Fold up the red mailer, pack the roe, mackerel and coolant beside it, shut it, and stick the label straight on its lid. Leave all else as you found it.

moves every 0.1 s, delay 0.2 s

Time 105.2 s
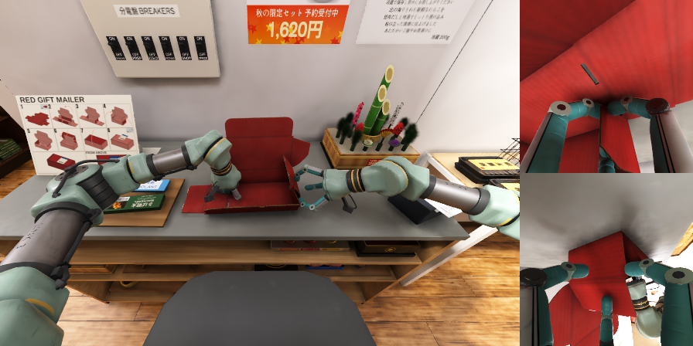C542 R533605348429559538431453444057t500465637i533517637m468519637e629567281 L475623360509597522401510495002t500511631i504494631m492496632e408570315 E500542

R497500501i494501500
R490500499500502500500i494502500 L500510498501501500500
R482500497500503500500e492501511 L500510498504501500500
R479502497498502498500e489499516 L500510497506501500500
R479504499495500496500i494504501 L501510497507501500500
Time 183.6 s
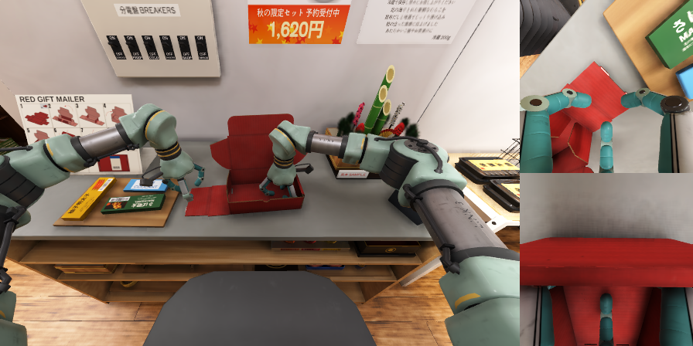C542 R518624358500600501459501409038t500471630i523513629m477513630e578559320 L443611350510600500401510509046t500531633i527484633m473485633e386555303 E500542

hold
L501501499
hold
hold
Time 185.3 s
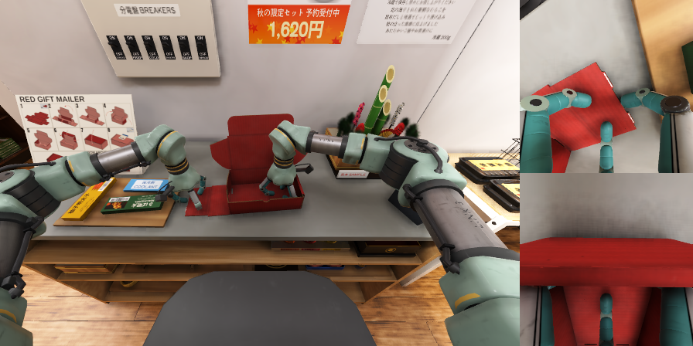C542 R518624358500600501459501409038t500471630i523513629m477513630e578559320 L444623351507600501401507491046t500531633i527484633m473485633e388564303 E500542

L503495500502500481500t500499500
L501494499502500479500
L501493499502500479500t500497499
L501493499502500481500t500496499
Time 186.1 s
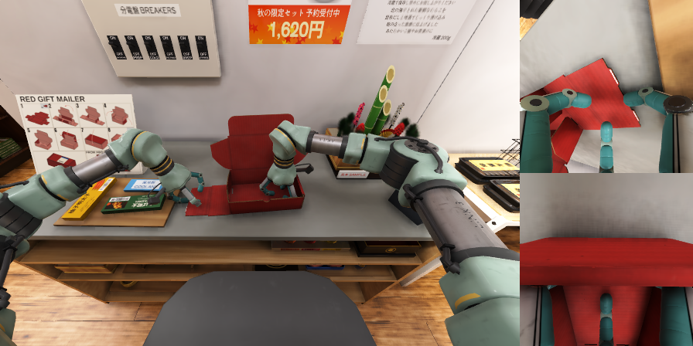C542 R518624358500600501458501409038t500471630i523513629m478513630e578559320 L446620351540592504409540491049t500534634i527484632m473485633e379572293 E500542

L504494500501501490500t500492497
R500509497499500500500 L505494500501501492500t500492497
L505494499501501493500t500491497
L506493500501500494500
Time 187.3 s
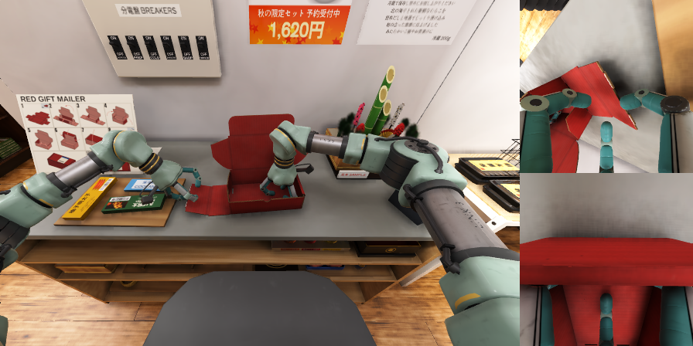C542 R519624358500600501458501409038t500471630i523513629m478513630e578559320 L446614351553584505416554492045t500529630i527484632m473485633e377573290 E500542

L512493500500501500500
L513492500500501501500t500497503
L514492500500501502500t500498503
L515492501500500502500t500499504
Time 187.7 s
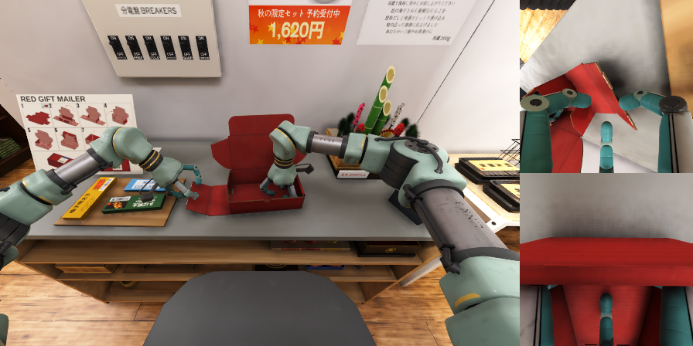C542 R519624358500600501458501409038t500471630i523513629m478513630e578559321 L447611351553585505416553492044t500527630i527484632m473485633e377572291 E500542

L516492501500500503500t500501504
L515493501499500505500t500502504
L503498499499501511500t500503504
L489505498498501516500t500503504
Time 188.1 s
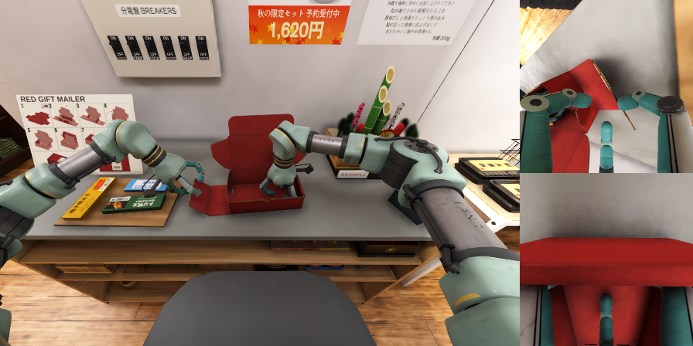C542 R518624358500600501458501409038t500471630i523513629m478513630e578559321 L450608352549587505414550492043t500526631i527484632m473485633e379569294 E500542

L480518497498501517500t500504503
L478528497498500515500
L487533498499500513500t500502499
L497532499499500512500t500501498
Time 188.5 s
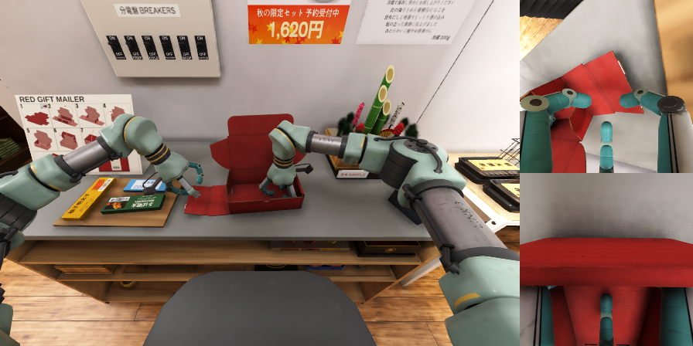C542 R518624358500600501458501409038t500471630i523513629m478513630e577559320 L445612351535594503407535492046t500530634i527484632m473485633e380566296 E500542

L504522500
L505512500
hold
L501500499500500501500
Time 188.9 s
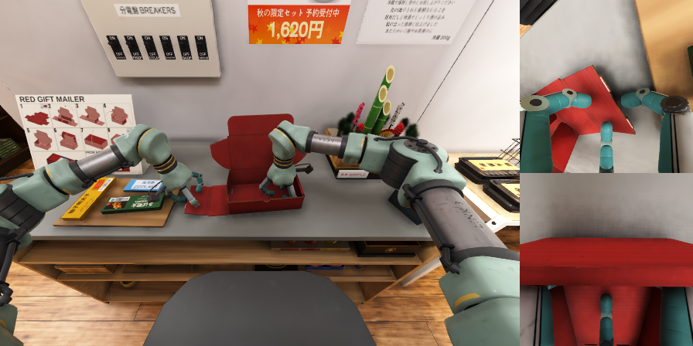C542 R518624358500600501458501409038t500471630i523513629m478513630e577559320 L444621351525597502404525491046t500531633i527484632m473485633e382568297 E500542

hold
hold
L505499500500500498500
L508499501500500497500
L510493501500500496500
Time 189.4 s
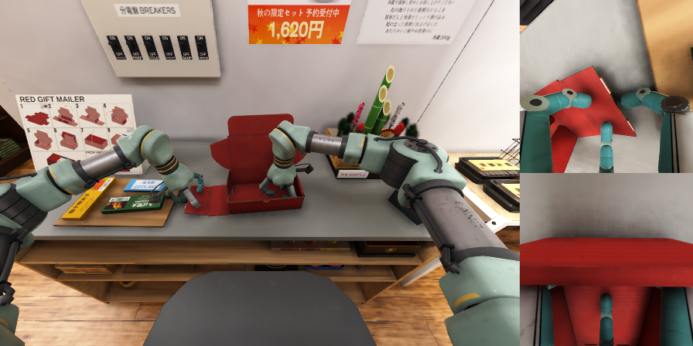C542 R518624358500600501458501409038t500471630i523513629m478513630e577559320 L444621351525597502403525491046t500531633i527484632m473485633e382568298 E500542

L509486501501500496500
L512480501501500494500
L516477501501500493500
L520470501501500492500
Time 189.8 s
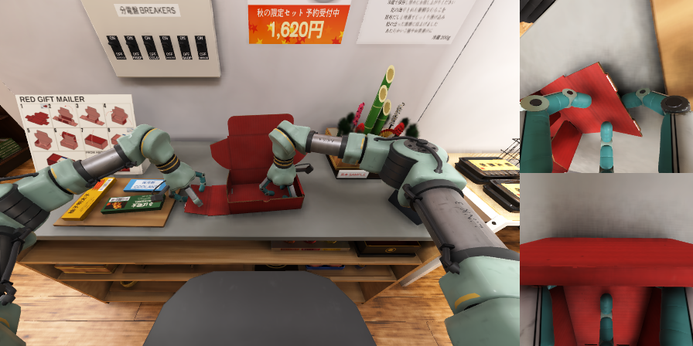C542 R518624358500600501458501409038t500471630i523513629m478513630e577559320 L447618351529596503405529491046t500531633i527484632m473485633e383568298 E500542

L523461502501500492500
L528453502501500493500
L534450503500500493500
L542452503500500494500t500499500
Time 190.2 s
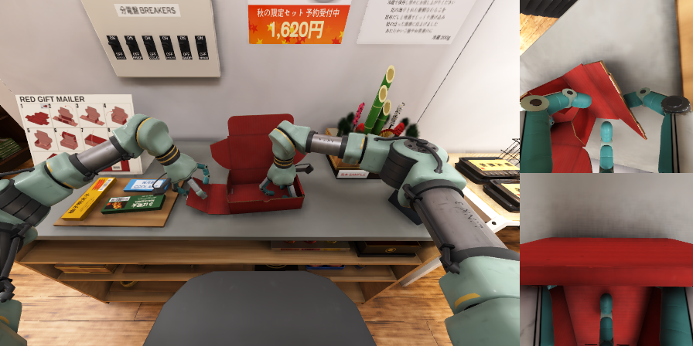C542 R518624358500600501458501409038t500471630i523513629m478513630e578559320 L454608352537593504408537492047t500532633i527484632m473485633e384566300 E500542

L548457504500500494500
L554466505
L558475505t500498499
L559486505
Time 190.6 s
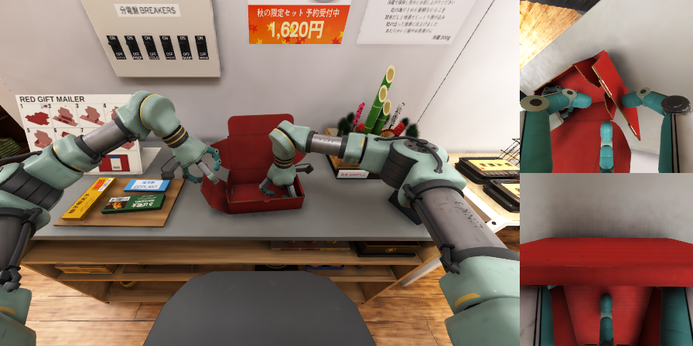C542 R518624358500600501458501409038t500471630i523513629m478513630e578559320 L466595353542591504410542492047t500532633i527484632m473485633e389562305 E500542

L557496505
L550505504500500501500
L538509503500500503500
L510502501
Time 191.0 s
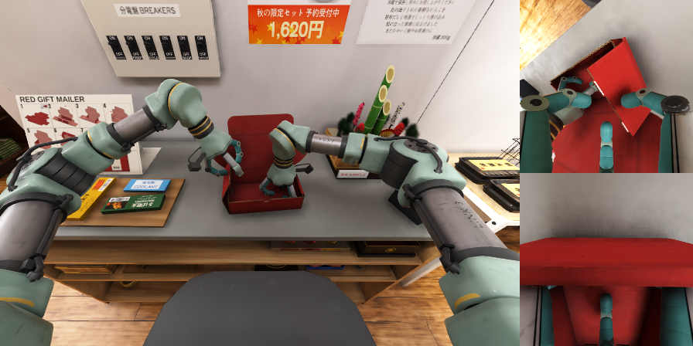C542 R518624358500600501458501409038t500471630i523513629m478513630e577559320 L483591354543590503410543492046t500531632i527484632m473485633e402559313 E500542

L481492498
L454487495500500502500
L437489493500500502500
L429497492500500505500
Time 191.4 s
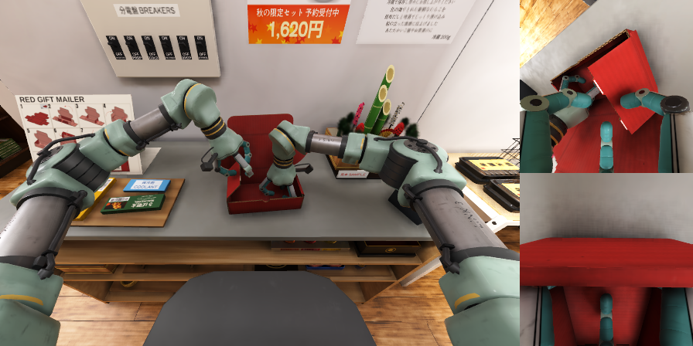C542 R518624358500600501458501409038t500471630i523513629m478513630e577559320 L484591354540591504409541492046t500530632i527484632m473485633e404558315 E500542

L428504492499500506500
L447505494499500506500t500501500
L469504496
hold
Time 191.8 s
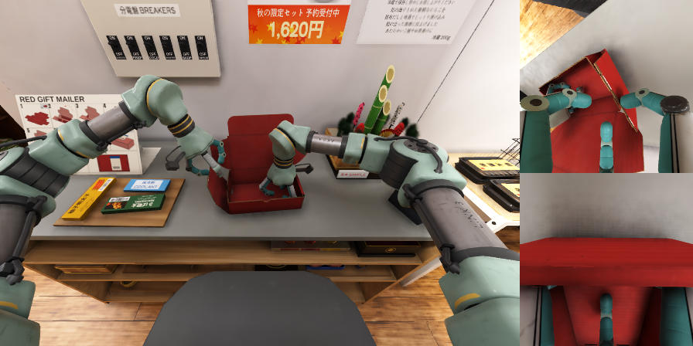C542 R518624358500600501458501409038t500471630i523513629m478513630e578559320 L463591352536593503407536491046t500530632i527484632m473485633e391555306 E500542

hold
hold
hold
L493489483501501500500t500505505i504498505m496497505
L485481468503503501500
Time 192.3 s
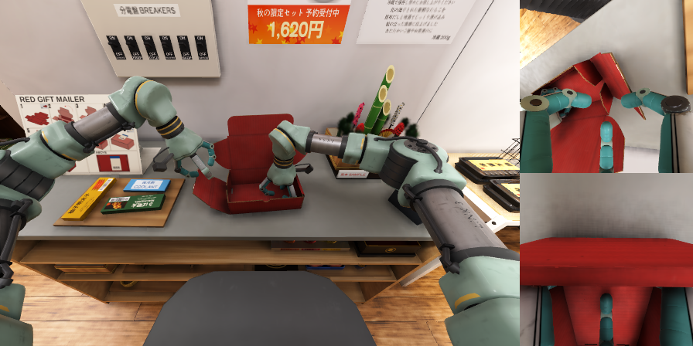C542 R518624358500600501458501409038t500471630i523513629m478513630e577559320 L460591352534594503406534491046t500531632i527484632m473485633e389555305 E500542

L478481462508508502500
L475488467512514504500t500501501i501499501
L474498476515518505500
L474503482516520506500
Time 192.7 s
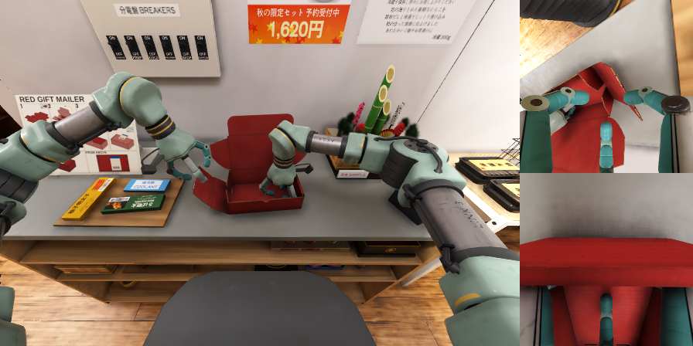C542 R518624358500600501458501409038t500471630i523513629m478513630e577559320 L456587345534594505406534495055t500536637i531482637m469482637e384553301 E500542

L474509485517520506500
L474514487517520506500
L473520489518520506500
L475526491517519504500
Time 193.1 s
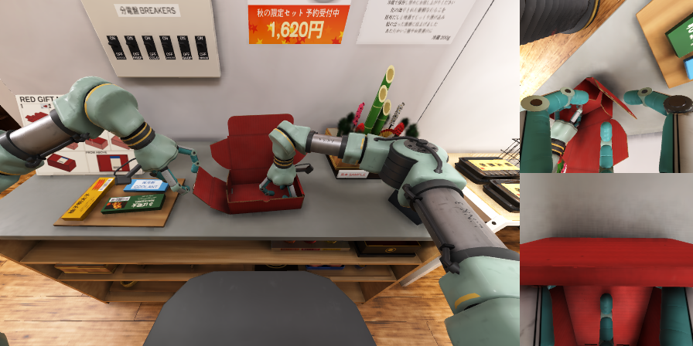C542 R518624358500600501458501409038t500471630i523513629m478513630e577559320 L448588339530594515406527519056t500536637i531482637m469482638e375553292 E500542

L481533494517513498500
L489537496516505490500
L499537497515498484500
L507532497513495481500
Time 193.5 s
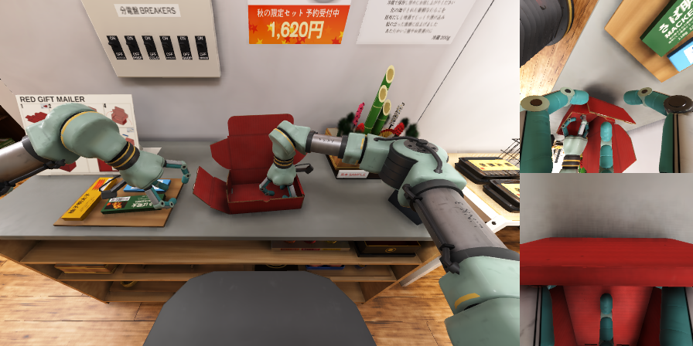C542 R518624358500600501458501409038t500471630i523513629m478513630e578559320 L439597336532591528412518543056t500536637i531482637m469482638e365559277 E500542

L509521498509496485500
hold
hold
hold
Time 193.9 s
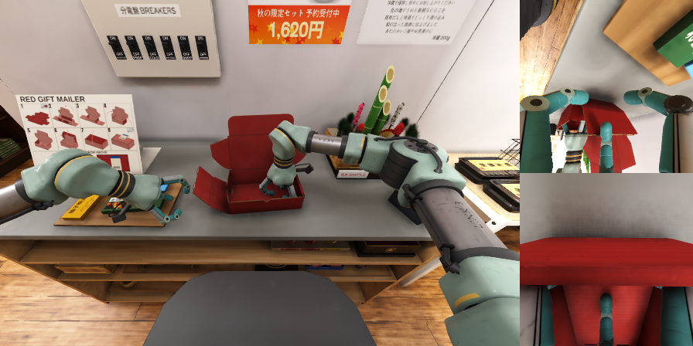C542 R518624358500600501458501409038t500471630i523513629m478513630e578559320 L441606336545580540414527543056t500536637i531482637m469482638e361565268 E500542

hold
hold
L529493502504498496500
L556488504509496492500
L576487504512495488500
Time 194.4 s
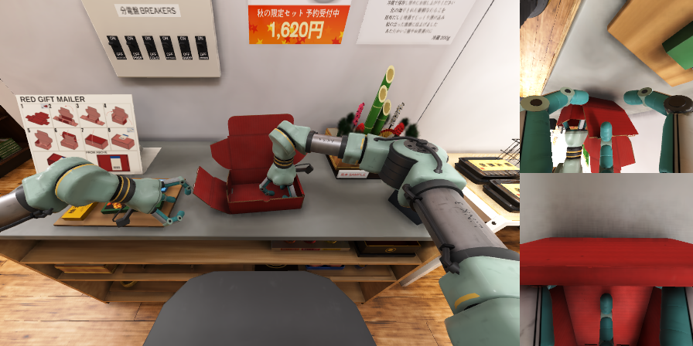C542 R518624358500600501458501409038t500471630i523513629m478513630e578559320 L441607336547578541414529543056t500536637i531482637m469482638e361566267 E500542

L576491504513494485500
L570497503512494484500e532543535
L562503503510494484500e533545529
L546506505506497487500m500500499e527534521
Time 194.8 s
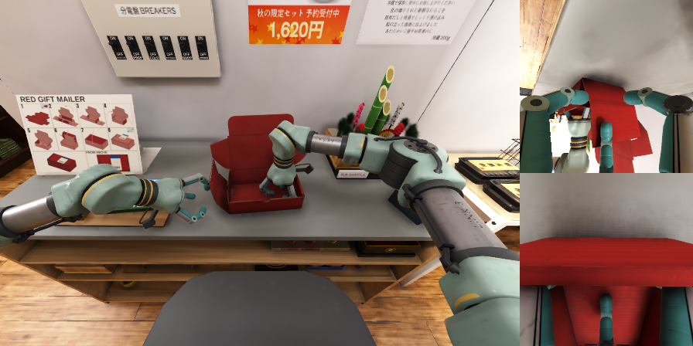C542 R518624358500600501458501409038t500471630i523513629m478513630e577559320 L459604338552568551416533542056t500536637i531482637m469482638e367573276 E500542

L529506509501500491500
L513504511497503495500
L505502512494505497500m499498501
L502501510494505499500
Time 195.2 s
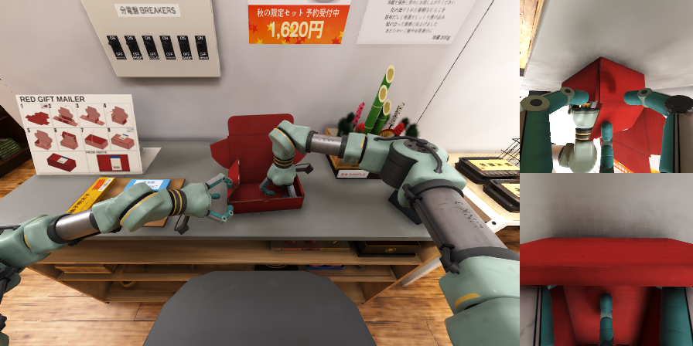C542 R518624358500600501458501409038t500471630i523513629m478513630e577559320 L476604340559556558419542541055t500535637i531482637m470484636e375584284 E500542

L502501508495505501500m499498502
hold
L502500503498502501500
Li498502500
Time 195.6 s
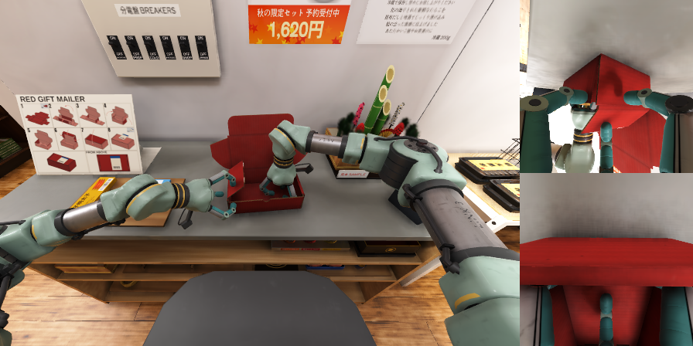C542 R518624358500600501458501409038t500471630i523513629m478513630e578559321 L477605342563557552423547543056t500536637i533481637m469482636e376583285 E500542

Li497502500
hold
Lm498499502
Li496502500
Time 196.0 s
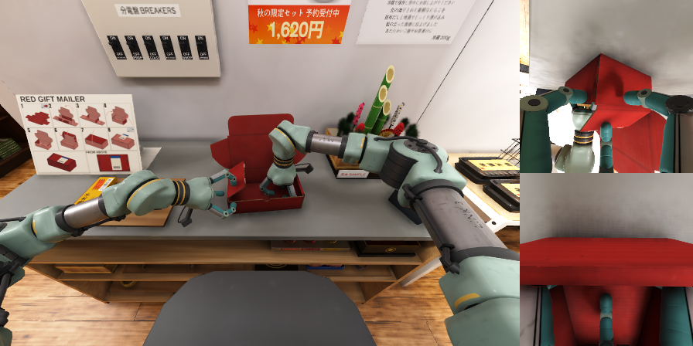C542 R518624358500600501458501409038t500471630i523513629m478513630e578559321 L477605343564558550423547544057t500536637i533481637m469482637e376582286 E500542

hold
L502501502499501502500
L504503503496502503500
L507505504493503505500
L509507504490503508500i496502499
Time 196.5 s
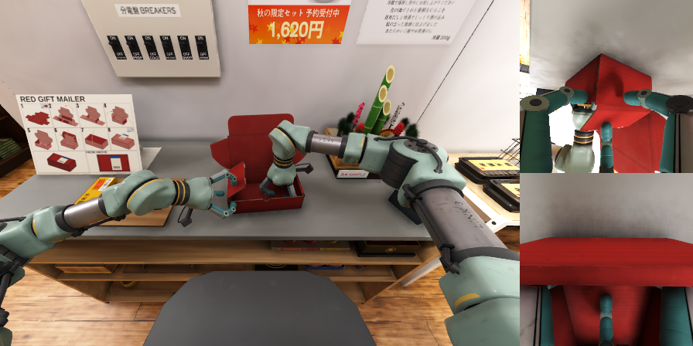C542 R518624358500600501458501409038t500471630i523513629m478513630e578559321 L477605343564559549423547544057t500536637i532482637m468482638e377582287 E500542

L510509504489503512500m500499500
L510512504489502516500
L508515503490502519500i498501500
L505517502490503520500m501500500
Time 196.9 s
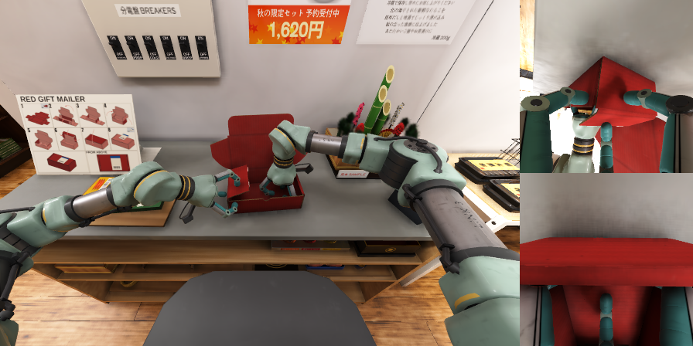C542 R518624358500600501458501409038t500471630i523513629m478513630e578559321 L479607343561568541421545542056t500536637i530482637m468481638e381578294 E500542

L502515502492503518500i498501501
L501511501i499502501
Lm502501500
Lt500500501m502502500
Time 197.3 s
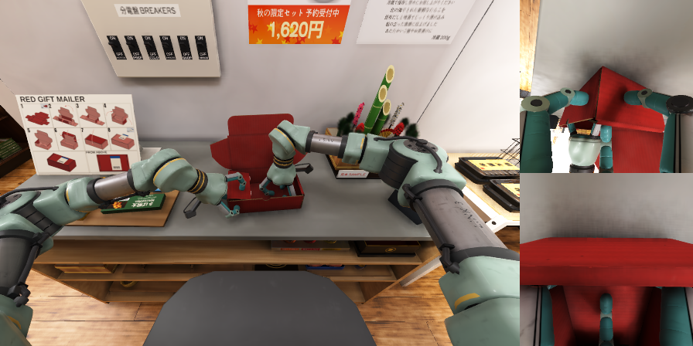C542 R518624358500600501458501409038t500471630i523513629m478513630e577559321 L480612344547582532415533541057t500536637i530482637m468481638e388573302 E500542

L499501500499500501500
Li499502500
Lm503502500
hold
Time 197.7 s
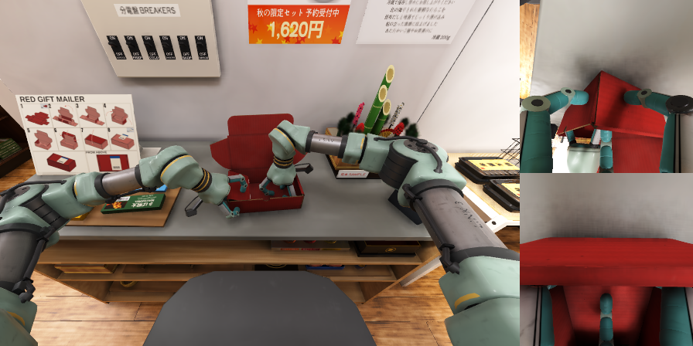C542 R518624358500600501458501409038t500471630i523513629m478513630e577559320 L480613344545584531414531541057t500536638i531482638m468481638e389573303 E500542

L500501500499500502500t500498499i498502499m504503499
L501504500495502509500t500494497i493505497m508505497
L502506499491503517500t500490496i488508495m513507495e524474524
L501507498488504523500t500490496i487509495m514508494e535467531
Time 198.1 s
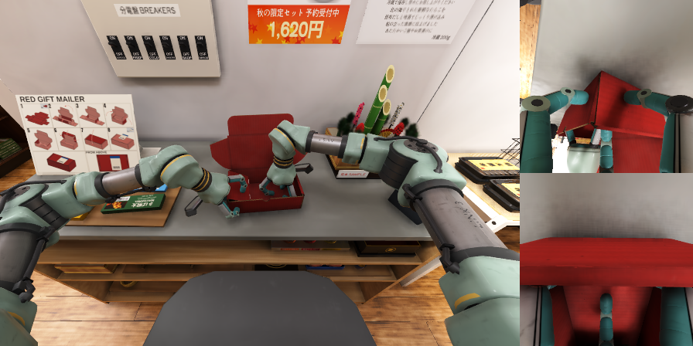C542 R518624358500600501458501409038t500471630i523513629m478513630e577559320 L480613344545584530414531541056t500536638i531482638m468482638e389573303 E500542

L500507497486504525500m510505496
L499506497485504524500t500490496i491510493m507504495
L498505496485503521500t500487492i492510492m506503495
L497504496486503516500i494510493m505503496
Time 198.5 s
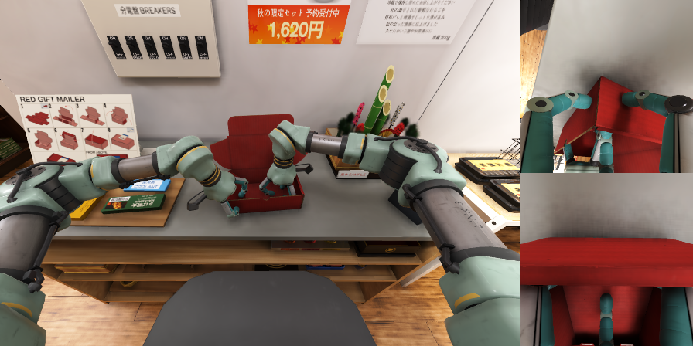C542 R518624358500600501458501409038t500471630i523513629m478513630e577559320 L480615343528594520411518541041t500532636i523483635m478487634e397565310 E500542

L497503496489502511500
L497502495492501505500t500488495i493508496m506504498
L497503495496501501500
L497505494498501498500
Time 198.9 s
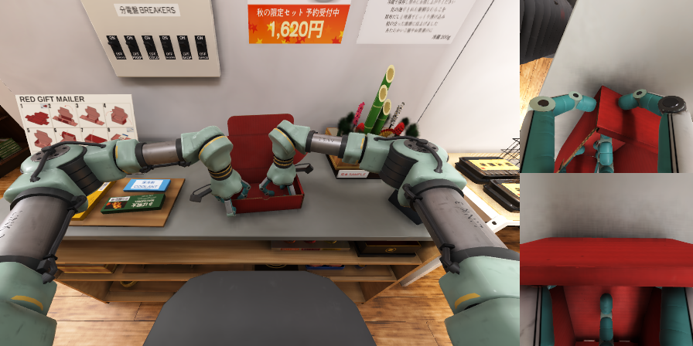C542 R518624358500600501458501409038t500471630i523513629m478513630e577559320 L479617341510599504409507542032t500526632i520488631m481489630e407558316 E500542

L497506495500501496500t500491497i494506498m504504499
L497507494500500494500
L497508494500500494500
L497509493500500494500t500492497m505505497
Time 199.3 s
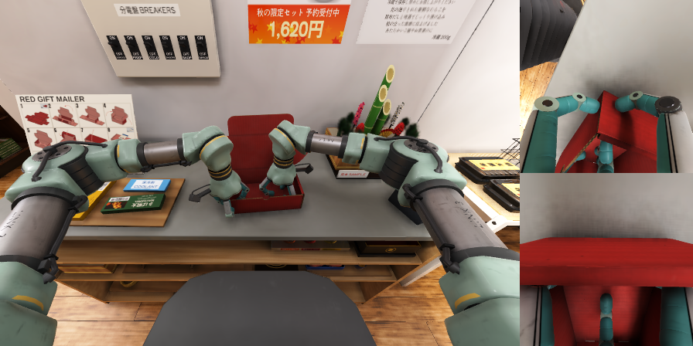C542 R518624358500600501458501409038t500471630i523513629m478513630e577559320 L478618340510600501410508542023t500522631i516491629m484490630e406559316 E500542

L497509493
L497508494500500496500t500492497i498503500m508507496
hold
L498506496499500498500i499501501m509508495
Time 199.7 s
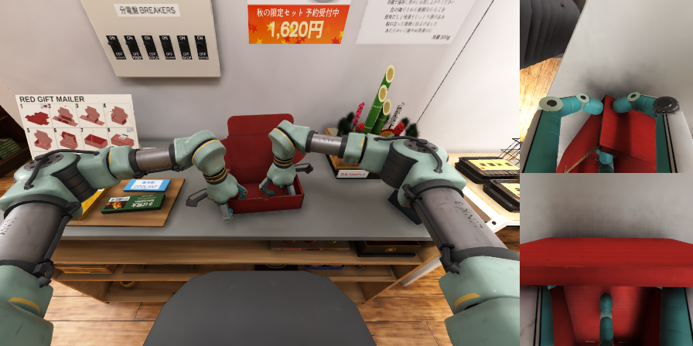C542 R518624358500600501458501409038t500471630i523513629m478513630e577559320 L477620338517599502410514542020t500519630i513494629m483489631e401562313 E500542

L499505496
Li499500500m509510493
hold
hold
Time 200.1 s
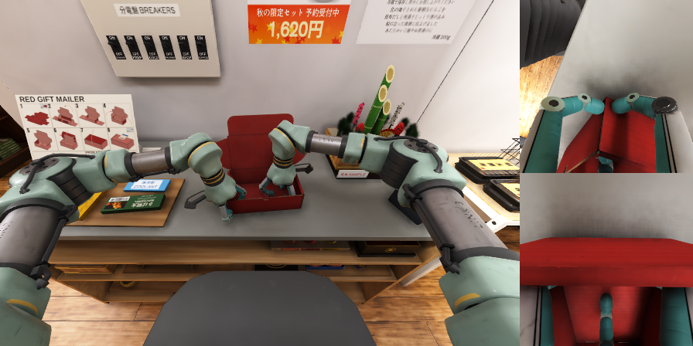C542 R518624358500600501458501409038t500471630i523513629m478513630e577559320 L477620338519598503411516542018t500517630i512495629m483488632e400563312 E500542

Li499499500m509510494
hold
hold
hold
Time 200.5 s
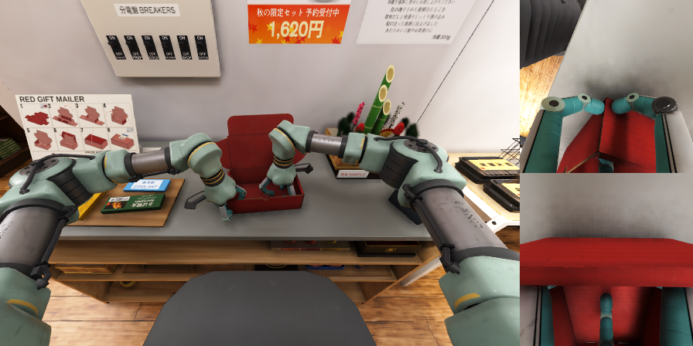C542 R518624358500600501458501409038t500471630i523513629m478513630e577559320 L477620338519598503411516542018t500517630i512494629m483490631e400563312 E500542

hold
Li499499500m508510493
Lt500491496i494502497m513513489
Lt500487493i489505493m518515485
